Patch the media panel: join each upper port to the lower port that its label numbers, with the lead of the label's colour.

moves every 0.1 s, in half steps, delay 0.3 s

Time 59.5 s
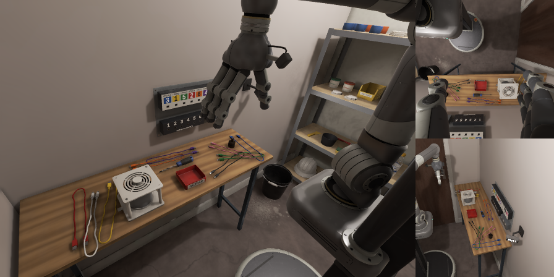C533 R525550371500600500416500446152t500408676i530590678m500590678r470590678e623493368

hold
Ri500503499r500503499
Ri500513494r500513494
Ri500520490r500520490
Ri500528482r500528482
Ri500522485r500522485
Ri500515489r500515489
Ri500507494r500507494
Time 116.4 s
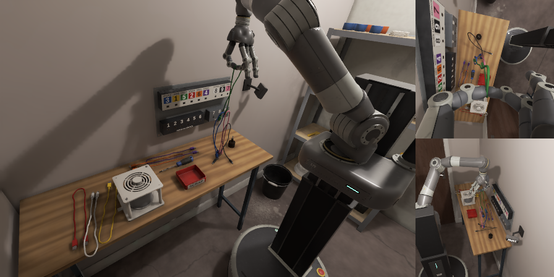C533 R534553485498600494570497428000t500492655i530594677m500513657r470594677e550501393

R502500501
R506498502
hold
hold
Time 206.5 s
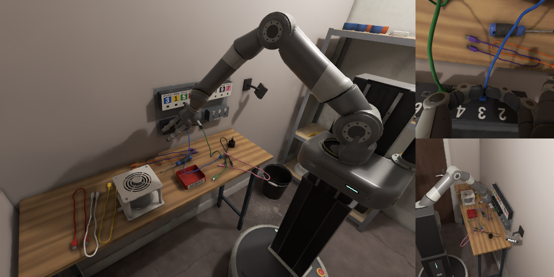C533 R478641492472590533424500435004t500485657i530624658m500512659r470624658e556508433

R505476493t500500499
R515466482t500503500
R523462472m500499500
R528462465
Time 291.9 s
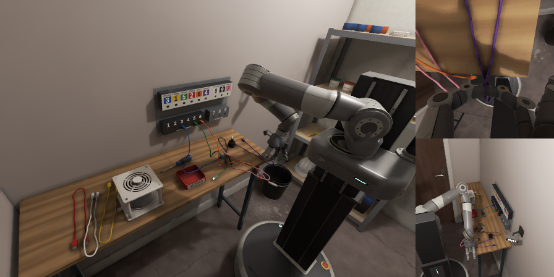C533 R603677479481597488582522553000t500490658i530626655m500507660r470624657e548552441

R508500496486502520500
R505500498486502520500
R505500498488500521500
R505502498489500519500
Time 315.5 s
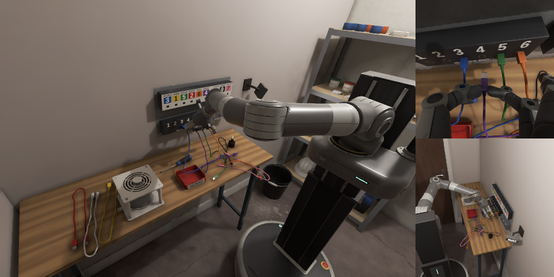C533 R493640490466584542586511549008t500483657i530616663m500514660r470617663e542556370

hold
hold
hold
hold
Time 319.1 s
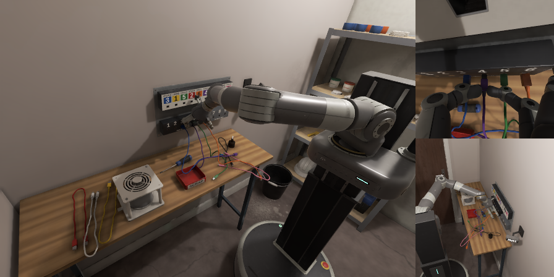C533 R487638499456583534581520555008t500482658i530626655m500513660r470626656e539551384

R492512505503498499500
R493512506503498499500
R493510506500498500500
hold
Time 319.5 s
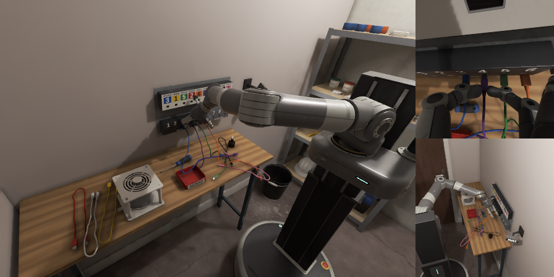C533 R487638499459584537582515556008t500483658i530626655m500514660r470626656e539553382

hold
R490510511
R486510514497500503500
R482510519496502505500
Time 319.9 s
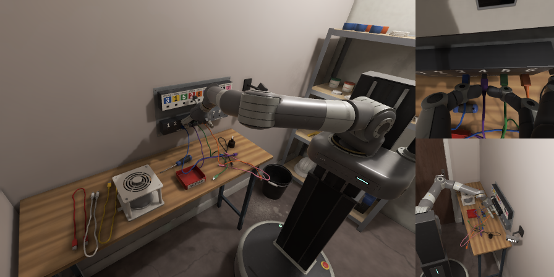C533 R487639499460584538582513556008t500483658i530626655m500514660r470626656e540554381

R481512523
R478512526496500505500
R476514530496502505500
R478516526
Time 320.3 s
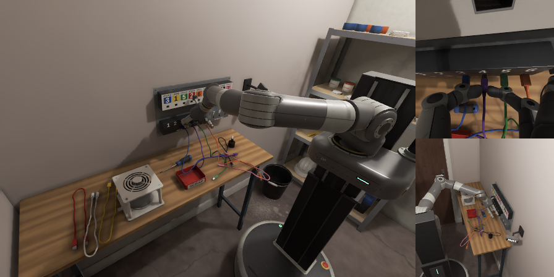C533 R486638499461584537583514555008t500483657i530626655m500514660r470626656e539554382

hold
hold
R490514511t500512494m500480489
R496512505t500502499m500496498
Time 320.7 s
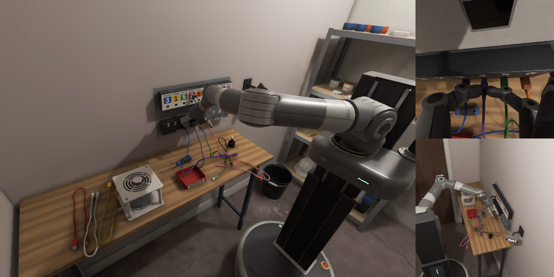C533 R485638500461584538583515553008t500483657i530626655m500514659r470626656e539554384

R494514504502498501500t500499500m500501500
R494518504506500496500t500497500m500503500
R499518497508500495500t500497500m500505501
R505516491509500493500e503528474
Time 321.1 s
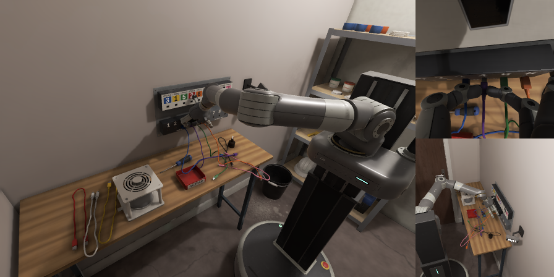C533 R486638500460584538583515554008t500482658i530626655m500513659r470626656e539554383

R512514485509500493500e505528468
R513512483508500495500m500505503e504526467
R506508489505500498500m500505502
Rm500504502
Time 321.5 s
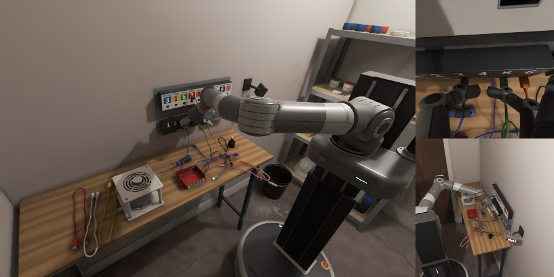C533 R486640500466583545584506554011t500480657i530626655m500514658r470626656e540558378

hold
hold
Rt500505501i500498501m500496501r500499501
hold
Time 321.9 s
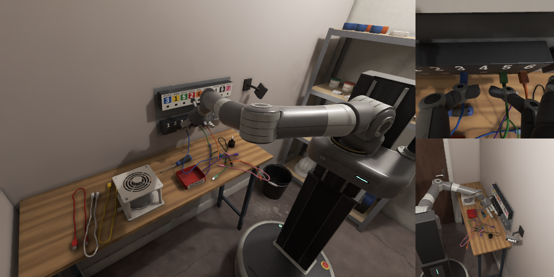C533 R487640498467582547584502554015t500479657i530626655m500518660r470626656e541561374

Ri500499501m500495500
R503506499t500501499m500497498r500499501
Rt500506496i500496504m500488493r500497503
Rt500511493i500493506m500481488r500493506
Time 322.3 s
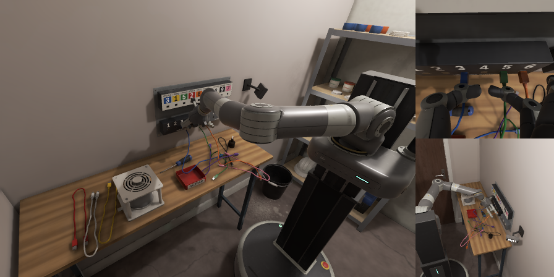C533 R487640498467582547584503554011t500482658i530624657m500516661r470626656e541561374

Rt500514492i500492507m500477486r500491508
Rt500510495i500492506m500484491r500492507
Rt500497504i500505495m500508506r500505495
Rm500509507r500507494
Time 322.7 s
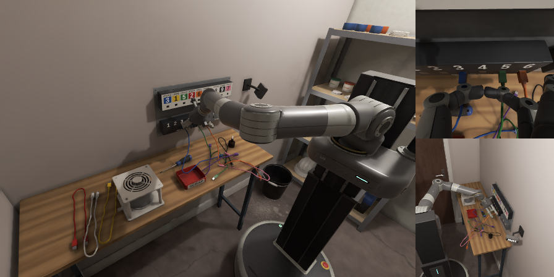C533 R488640498467582547584502554000t500488654i530621661m500506655r470621660e541561374

Rm500510506r500509492
Rm500508504r500505496
Rt500497501m500507503r500503497
Ri500502498r500503497
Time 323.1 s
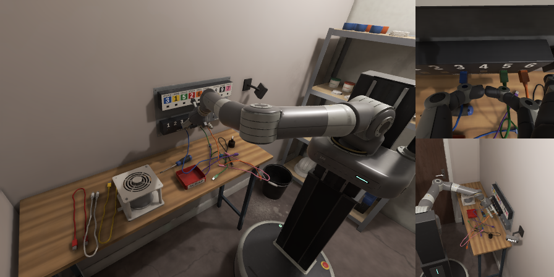C533 R487641498467582547584502554000t500487657i530622659m500510660r470620661e541562374

Rr500503497
hold
hold
hold
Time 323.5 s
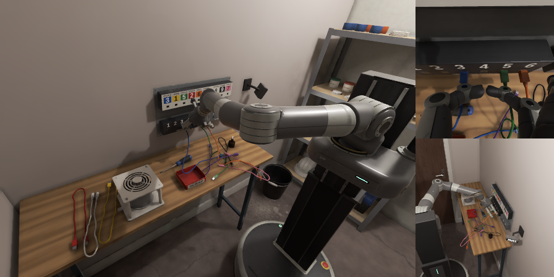C533 R487641497467582547584502554003t500487657i530625656m500512661r470624657e541562374

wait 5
R496502505499500502500
R493502512497500503500
R490504516
R487506519
R486510520499500502500
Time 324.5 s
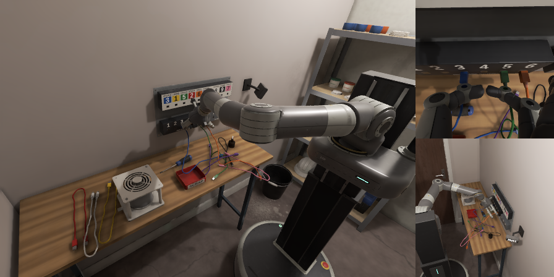C533 R487641498466582546584503555003t500486657i530626655m500513661r470626656e541561374

R487514523
R488516526
R488520527
hold
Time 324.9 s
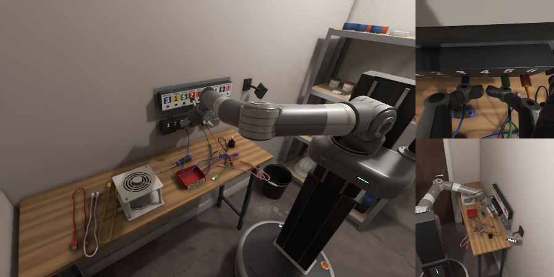C533 R485640499465582546584505554003t500486657i530626655m500513661r470626656e540561377

hold
R498516512
R504514500
R507512498
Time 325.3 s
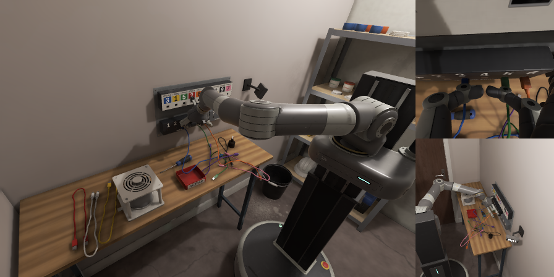C533 R485639500465582546584506554004t500485656i530626655m500512660r470626656e540560378

R505512498
hold
hold
Rt500496500i500499502m500505500r500499501
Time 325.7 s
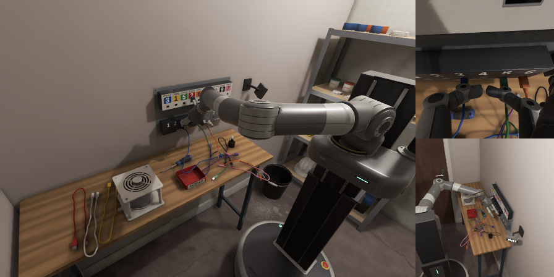C533 R486639500466582546584505554005t500484658i530626655m500512660r470626656e540560377

Rt500492500m500509499
Rt500491501m500510500
Rt500492501m500511502
R497510501t500493501m500510502
Rm500508502
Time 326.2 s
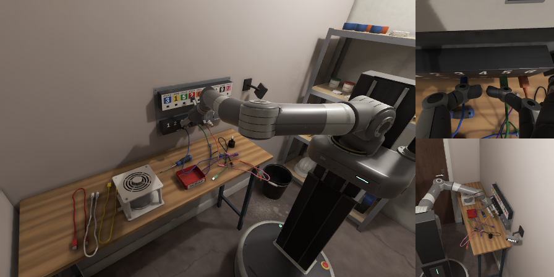C533 R486639500466582546584505554008t500482657i530626656m500513659r470626656e540560377

Rm500507503
Rt500495503
R497506501t500496503m500506504
R501494496t500496504
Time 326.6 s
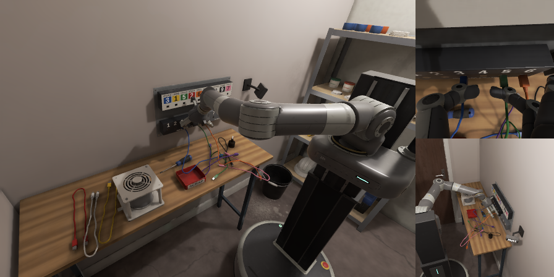C533 R486640500466582546584505554020t500477656i530625657m500520658r470625656e540560377

R505480491
R515468482t500500501m500501502
R522460470t500503499m500496499
R526462463t500504498m500495498
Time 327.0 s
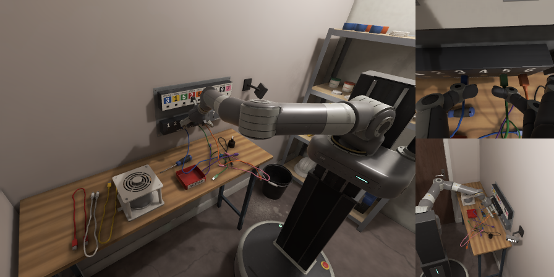C533 R486639499466582546584505554027t500474659i530625657m500525661r470625656e540559376

R528466464t500503499m500495498
R527472467
R520478473
R510488484t500501500e508496484
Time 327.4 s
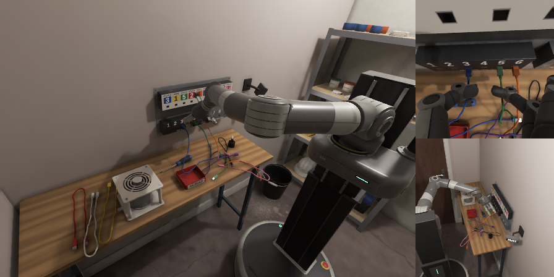C533 R492630492465582546584505554023t500476658i530625657m500522661r470625656e543553369

Re502504494
R500500500
hold
hold
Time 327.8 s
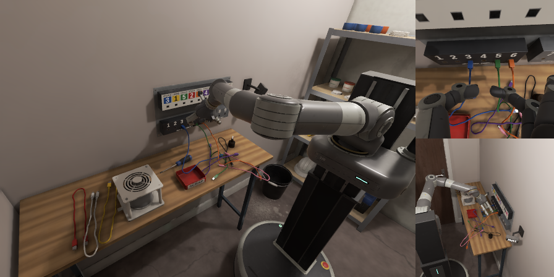C533 R495627487465582546584505554020t500477658i530625657m500520660r470625656e545550363

hold
R512484492495514502500
R525462479487528506500
R539442470482542508500
R547432464479552511500
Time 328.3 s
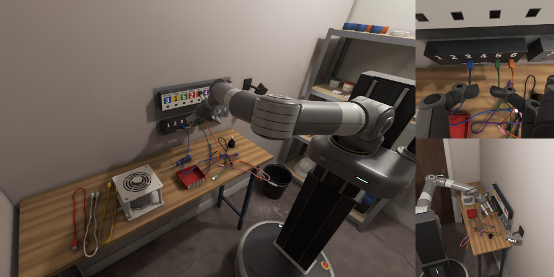C533 R495627487465582546584505554019t500477658i530625657m500520660r470625656e545550363

R550428463477556515500e534438470
R552428464479558518500e537444469
R552430464480558518500e537450469
R549434465482558519500e537458469
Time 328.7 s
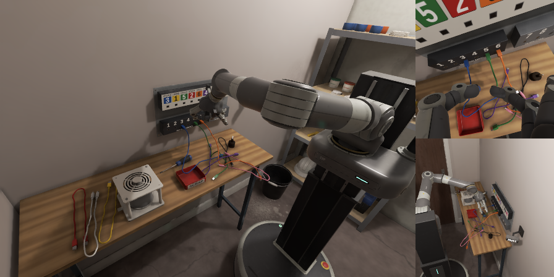C533 R503615481473585544595517526019t500477658i530625657m500520660r470625656e550538358

R545442470485558518500
R541450475487560517500
R537460480487560517500
R535470485487560517500
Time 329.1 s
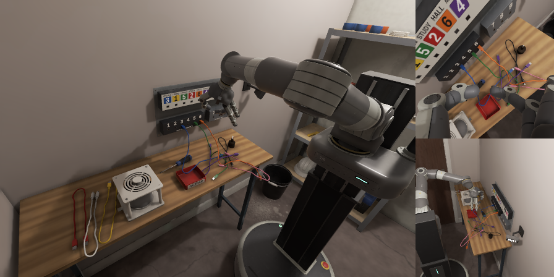C533 R514600473479588542592532479019t500477658i530625657m500520660r470625656e559526351

R531480490487560517500
R528488493487560517500e501502496
R525492494489560517500
R525494496491560518500
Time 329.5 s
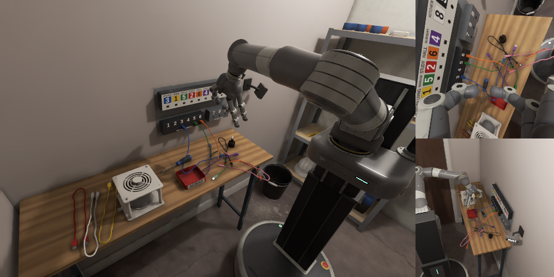C533 R523591468485590542568540438019t500477658i530625657m500520660r470625656e564522346

R526494499494558517500
R526496499494560517500
R526498499494560517500
R526498499496560518500
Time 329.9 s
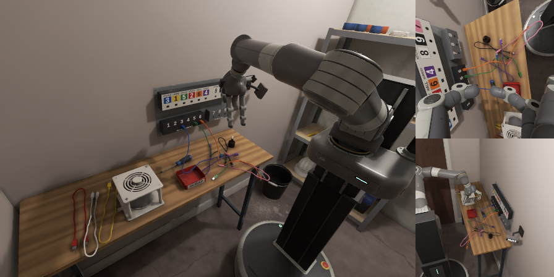C533 R529589467491591540526540412019t500477658i530625657m500520660r470625656e565522345

R528498500496560516500e492514497
R526500499496562516500
R525502501498562516500
R527502501499560515500
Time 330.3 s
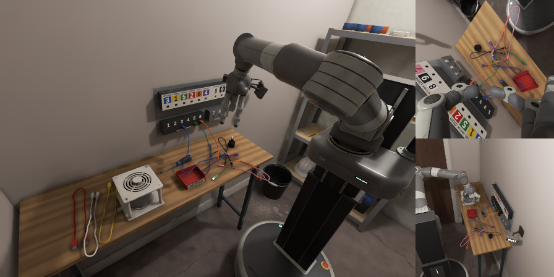C533 R535588467497592539479537410019t500477658i530625657m500520660r470625656e565523345

R527502501499560515500
R527504501501560515500
R529506502503562516500
R528510504503562514500
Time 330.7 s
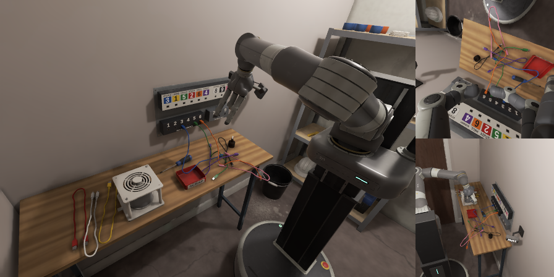C533 R541588467503593537436530430019t500477658i530625657m500520660r470625656e563525345

R527520508503560514500e482524508
R524534511505560515500e479530511
R517558517505560515500e474534518
R513584524506560513500e466544528
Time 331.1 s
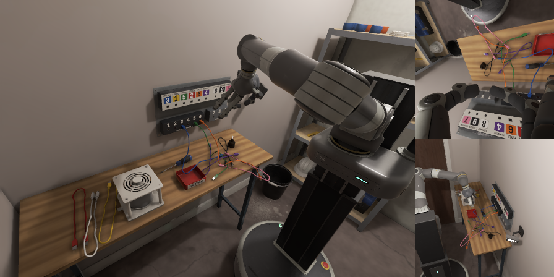C533 R548590467509593536408522468019t500477658i530625657m500520660r470625656e562528346

R505602532507554511500e462552535
R500610534507546511500e462558535
R498612533507540511500e465558538
R496614533507536509500e468560539
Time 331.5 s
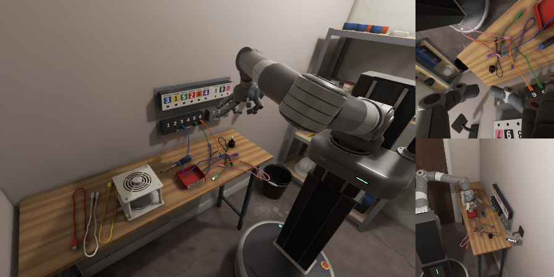C533 R552602471516593534402511515019t500477658i530625657m500520660r470625656e555536350

R495614532505534508500e471558545
R492612533505532508500e474562542
R495608532506530507500
R498604529507526505500
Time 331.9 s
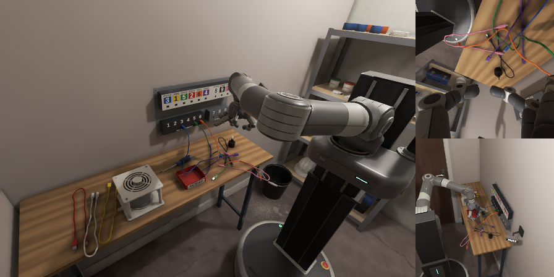C533 R552627478521592532412503547019t500477658i530625657m500520660r470625656e547549359

R500596523505516504500
R503584516503508503500e494550521
R504568512e498546518
R505552508
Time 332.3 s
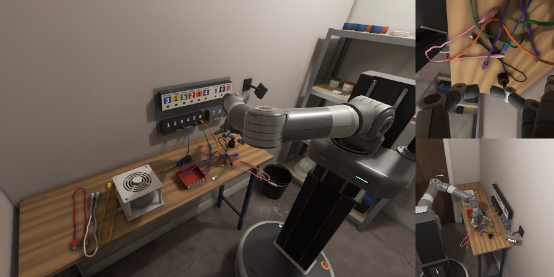C533 R551652486525592531426498567019t500477658i530625657m500520660r470625656e542563369

R502530505
hold
hold
hold
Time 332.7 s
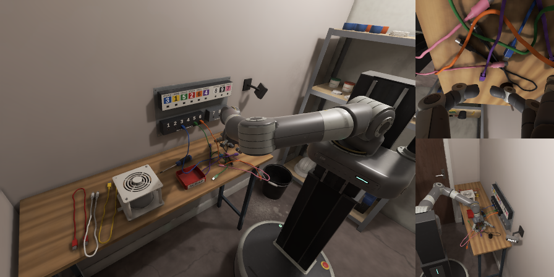C533 R552668489525592531428496570019t500477658i530625657m500520660r470625656e541572374

R506516507495498507500
R511532510491498514500
R509534510491498512500
R503530503
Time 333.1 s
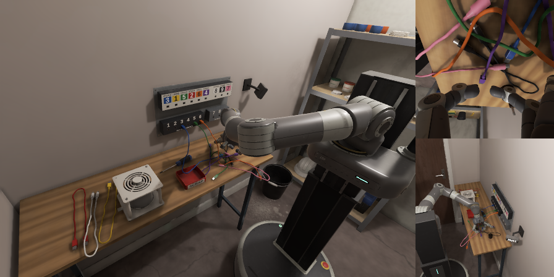C533 R552669489525592531428496570019t500477658i530625657m500520660r470625656e541573374

R500528500
R498524499499500502500
R500514500
hold
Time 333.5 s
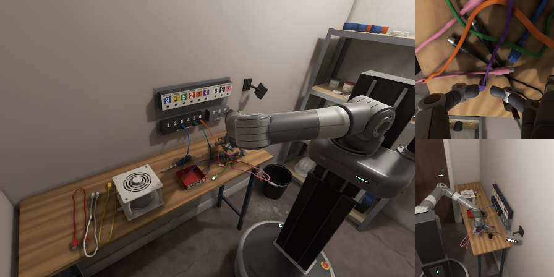C533 R554676490518595527428494569019t500477658i530625657m500520660r470625656e540573381

hold
hold
Rt500504500m500496500
Rt500505500m500495500
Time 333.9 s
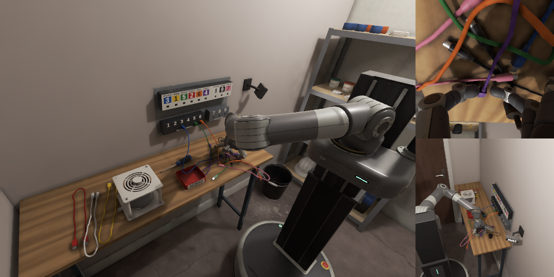C533 R554680490517595526428494569019t500477658i530625657m500520660r470625656e540574382

Rm500495500
Rt500504500m500495500
Rt500499499m500499499
Rt500505496i500498502m500489494r500496504
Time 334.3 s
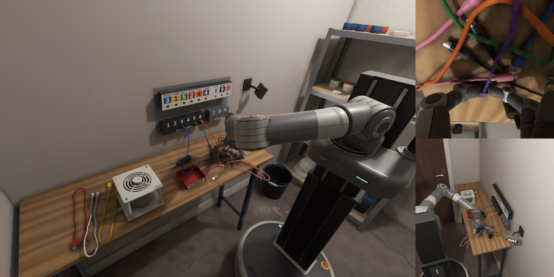C533 R554680490517595526428494569013t500481658i530625657m500517660r470625656e540574382

Rt500512492i500494505m500480487r500493506
Rt500517489i500492507m500473482r500493506
Ri500492506r500492506
Rt500516491i500492506m500477486r500492506
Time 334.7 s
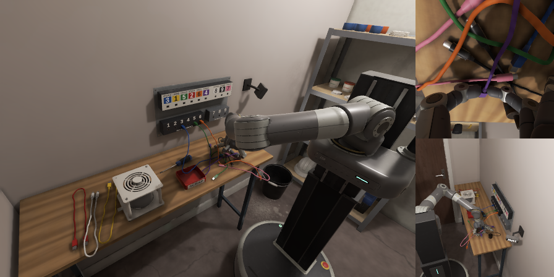C533 R554680490517595526428494569009t500481657i530624658m500514659r470624658e540574382

Rt500513493i500492506m500482490r500492506
Rt500510495i500492505m500487493r500492505
Rt500511493i500492505m500483490r500492505
Rt500513492i500492505m500480487r500492505
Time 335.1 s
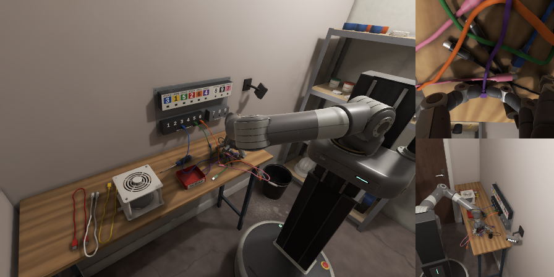C533 R554679490517595527428494569008t500482658i530615665m500513659r470614666e540574382

Ri500492505r500492505
Rt500515491i500492505m500477485r500493504
Rt500517489i500492505m500474482
Rt500519487i500492505m500471479
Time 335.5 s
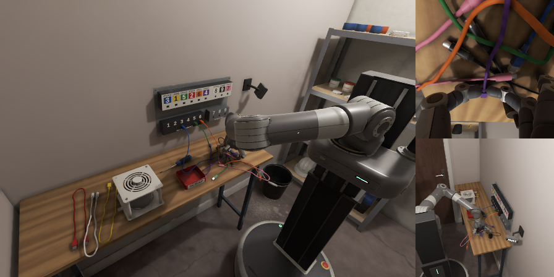C533 R554679490517595527428493569007t500483658i530611668m500513660r470605672e540574381

Rt500516490i500494504m500475483
R503500499t500506497i500498501m500490495
R503498499t500499500i500501500m500501500r500501500
Rt500498500m500502500
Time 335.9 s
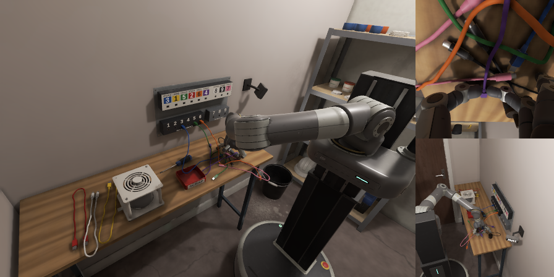C533 R553679490516595527428493569007t500483658i530610669m500513660r470599675e540574381

R500498500t500496500m500504500
Rt500495500i500500499m500505500e501510496
hold
Ri500501499
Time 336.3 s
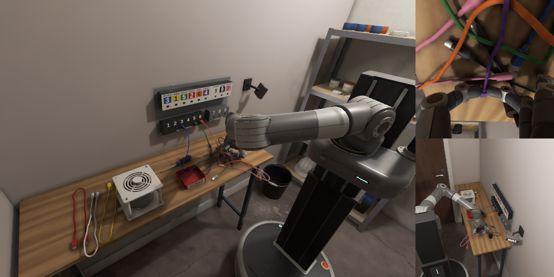C533 R554679490517595527428493569009t500482658i530611668m500514660r470600675e540573381

Rt500498500m500503500r500503498
R502502501498496499500t500498500i500513489m500503500r500511493
R501502503494492500500i500511492r500516489
R501502503491492501500i500515487r500517488
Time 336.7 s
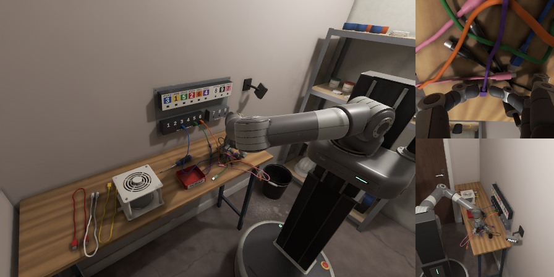C533 R554678490517595527428493569017t500478658i530609670m500519660r470600675e540575381

R503500503493492502500i500510491r500513490
R501500503493492502500i500509492r500509492
R501500503492492504500i500505496r500506495
R503500503492492504500i500505496
